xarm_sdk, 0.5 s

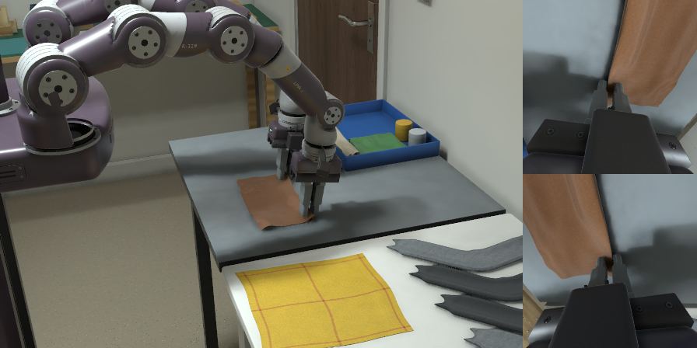R 531 -100 20, -17 0 -99, 99 -1 -17, 13. L 533 87 19, -16 0 -99, -99 0 16, 12. Base. Camera 127 -1410 766, 20 88 -43, 97 -25 -5
right.set_servo_cartesian([531.5, -99.6, 19.8, -170.3, 0.0, 89.6])
right.set_gripper_position(114)
left.set_servo_cartesian([533.2, 86.8, 18.8, 170.6, -0.1, -90.2])
left.set_gripper_position(113)
base.move(0.0, 0.0, 0.0)

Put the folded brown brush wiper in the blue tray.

right.set_servo_cartesian([538.3, -99.3, 19.5, -170.4, 0.0, 89.6])
right.set_gripper_position(168)
left.set_servo_cartesian([539.9, 87.5, 18.8, 170.5, -0.1, -90.2])
left.set_gripper_position(176)
base.move(0.1, 0.0, 0.0)
